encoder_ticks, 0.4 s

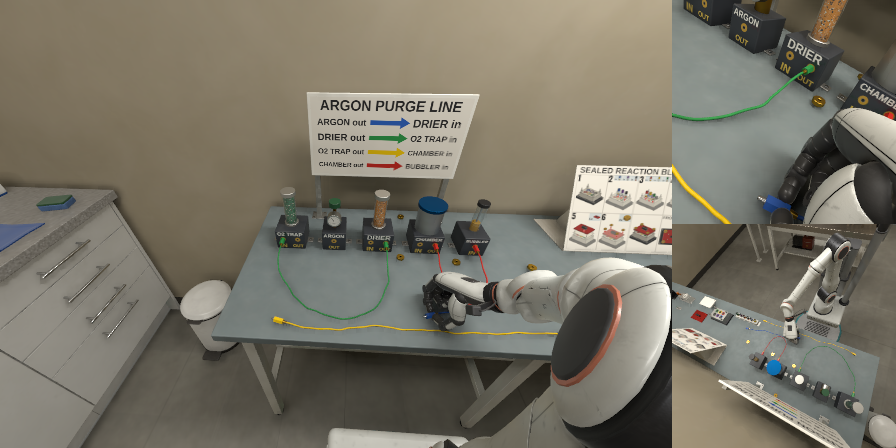R joints 37 -2 137 42 54 -104, 443 -85 850, -6 24 -97, 96 28 1, 0, tips 24 50 154, 26 77 156, 9 62 101, -14 57 90, -30 56 82. Torso joints 412. Base. Camera 27 161 1491, 79 4 -62, 6 -100 0
2464,2022,3608,2531,2665,870,0,24,50,154,26,77,156,9,62,101,-14,57,90,-30,56,82,412,0,0,2048

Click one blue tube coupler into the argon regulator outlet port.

2463,2015,3605,2520,2671,885,0,25,56,152,27,72,154,9,62,99,-14,58,87,-29,57,80,412,0,0,2048
